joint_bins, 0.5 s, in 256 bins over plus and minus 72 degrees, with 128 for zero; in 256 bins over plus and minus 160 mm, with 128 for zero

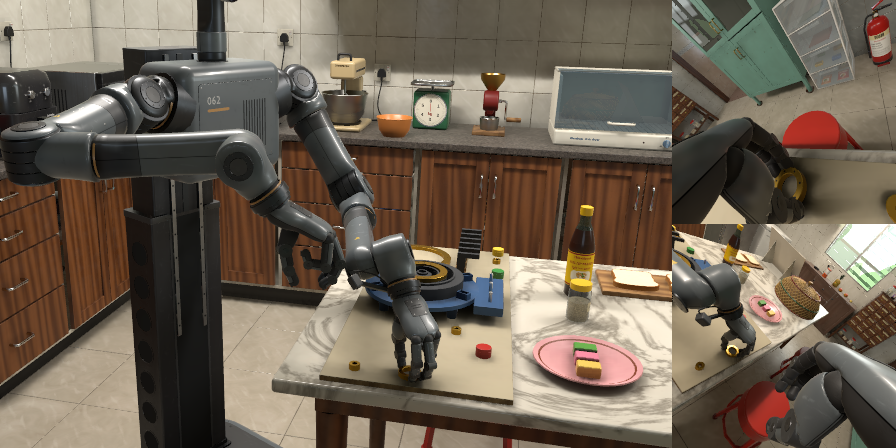R joints 32 78 -31 116 85 -56 -4, 563 -250 264, 0 0 -100, 71 70 0, 30, tips 17 23 123, 26 70 125, 6 70 124, -13 40 66. L joints 33 12 -50 73 14 -53 35, 620 -24 29, 0 -1 -100, -92 38 0, 35, tips 16 -17 124, 25 -67 125, 6 -68 124, -13 -41 58. Torso joints 700. Base. Camera 1270 -1042 681, -61 74 -29, 77 64 2

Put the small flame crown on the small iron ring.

128 128 128 128 128 128 128 82 128 128 128 128 128 128 128 128 128 128 128 128 128 129 129 132 129 124 128 54 127 138 133 128 123 130 128 124 130 128 128 127 128 128 128 128
